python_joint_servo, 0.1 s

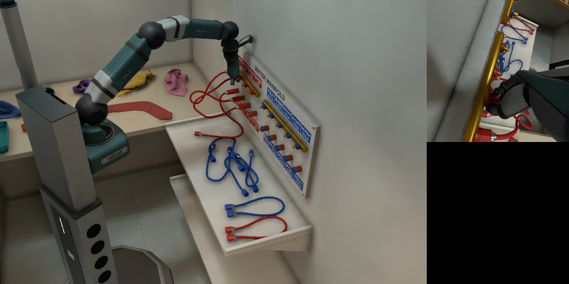R joints 10 45 62 68 132, 719 -99 1118, 54 36 -76, -58 -50 -64, 18, tips 20 31 125, 24 62 128, 2 66 129. Torso joints 718. Base. Camera -601 -1246 2046, 58 56 -59, 70 -72 0
arm.servo_j([0.174, 0.785, 1.083, 1.192, 2.307])
arm.gripper.move(0.018)
arm.move_thumb(0.020, 0.031, 0.125)
arm.move_index(0.024, 0.062, 0.128)
arm.move_middle(0.002, 0.066, 0.129)
torso.move(0.718)
base.move(0.000, 0.000, 0.000)

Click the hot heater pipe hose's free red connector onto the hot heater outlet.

arm.servo_j([0.174, 0.770, 1.111, 1.146, 2.289])
arm.gripper.move(0.003)
arm.move_thumb(0.007, 0.047, 0.122)
arm.move_index(0.021, 0.046, 0.123)
arm.move_middle(0.004, 0.052, 0.124)
base.move(0.000, 0.000, -0.001)
